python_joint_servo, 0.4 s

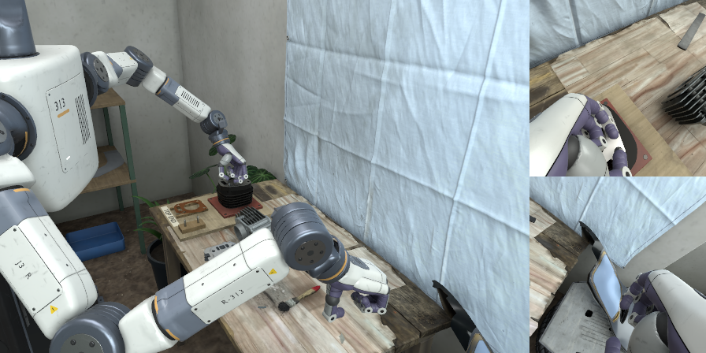R joints 36 24 -11 89 38 -81 -11, 648 -255 253, 4 1 -100, 92 40 5, 22, tips 16 21 107, 17 73 108, 6 44 74, -10 40 66, -22 39 60. L joints 21 86 -62 76 145 -41 -23, 386 525 114, -21 -60 -77, -93 -14 36, 6, tips 17 -32 106, 18 -63 108, 7 -43 74, -9 -40 66, -21 -39 60. Torso joints 660. Base. Camera 499 -807 764, 0 91 -42, 100 -1 0
right.servo_j([0.623, 0.419, -0.194, 1.559, 0.661, -1.415, -0.189])
right.gripper.move(0.022)
right.move_thumb(0.016, 0.021, 0.107)
right.move_index(0.017, 0.073, 0.108)
right.move_middle(0.006, 0.044, 0.074)
right.move_ring(-0.010, 0.040, 0.066)
right.move_little(-0.022, 0.039, 0.060)
left.servo_j([0.361, 1.493, -1.085, 1.322, 2.524, -0.708, -0.404])
left.gripper.move(0.006)
left.move_thumb(0.017, -0.032, 0.106)
left.move_index(0.018, -0.063, 0.108)
left.move_middle(0.007, -0.043, 0.074)
left.move_ring(-0.009, -0.040, 0.066)
left.move_little(-0.021, -0.039, 0.060)
torso.move(0.660)
base.move(0.000, 0.000, 0.000)

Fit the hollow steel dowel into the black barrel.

right.gripper.move(0.023)
right.move_index(0.017, 0.072, 0.108)
right.move_little(-0.021, 0.039, 0.060)
left.servo_j([0.364, 1.511, -1.081, 1.339, 2.522, -0.712, -0.392])
left.move_thumb(0.017, -0.032, 0.107)
left.move_index(0.018, -0.062, 0.108)
